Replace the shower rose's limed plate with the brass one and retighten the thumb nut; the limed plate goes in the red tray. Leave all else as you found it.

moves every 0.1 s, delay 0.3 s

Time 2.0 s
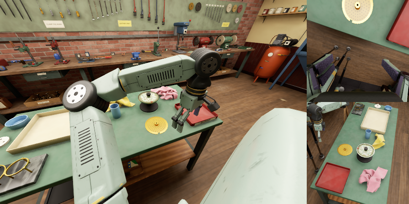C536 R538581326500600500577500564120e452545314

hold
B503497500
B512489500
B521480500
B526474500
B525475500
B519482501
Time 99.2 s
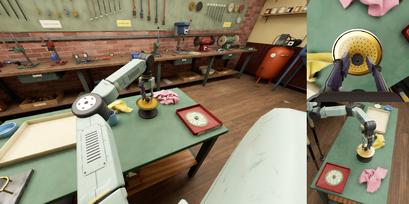C536 R493594394500600500590500457046e450557318

R499468472500491500500
R499477461500490500510
R499487456500489500500
R499494458499490499500
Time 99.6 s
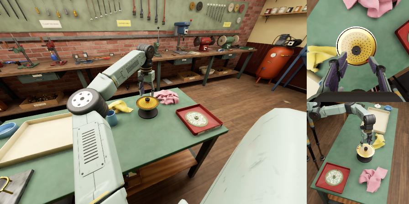C536 R493582389500600501593500464064e451551316

R500498466499492499500
R500500476499495500500
R500500487
hold
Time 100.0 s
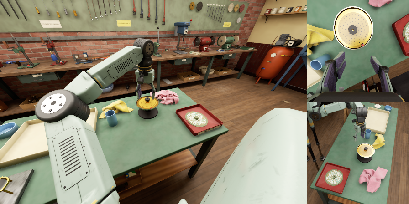C536 R493577371500600501598500479070e440547307

hold
hold
hold
hold
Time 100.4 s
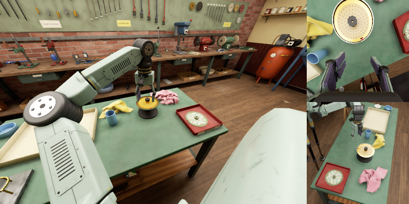C536 R493576366500600501598501482070e436546303

R500501500
hold
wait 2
R500500501
hold
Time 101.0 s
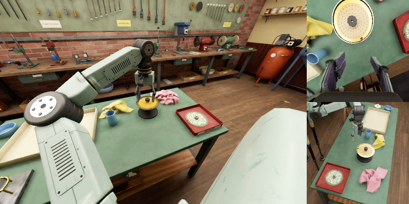C536 R493577366500600500598500482070e436547303

hold
hold
hold
hold
hold
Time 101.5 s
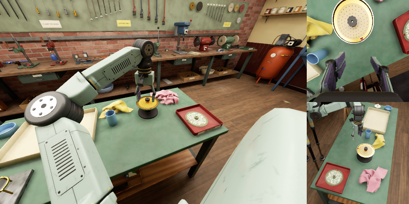C536 R493577367500600500598500482070e436547303

hold
hold
hold
hold
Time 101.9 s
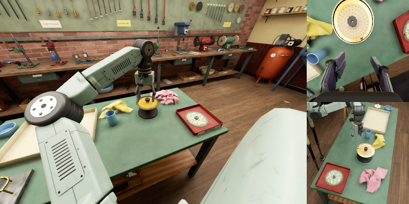C536 R493577367500600500598500482070e436547303

hold
hold
hold
hold
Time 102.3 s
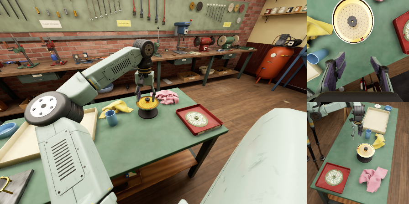C536 R493577367500600500598500482070e436547303

done
